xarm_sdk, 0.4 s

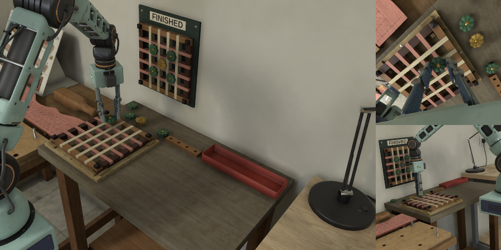R 512 189 81, 1 -1 -100, 92 -39 1, 38. Base. Camera -151 -636 725, 67 50 -55, 62 -78 5
arm.set_servo_cartesian([511.8, 189.5, 81.1, 179.6, 0.2, 66.8])
arm.set_gripper_position(231)
base.move(0.0, 0.0, 0.0)

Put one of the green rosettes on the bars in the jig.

arm.set_servo_cartesian([492.4, 202.8, 66.5, 180.0, 0.3, 66.9])
arm.set_gripper_position(182)
base.move(0.2, 0.2, 0.0)
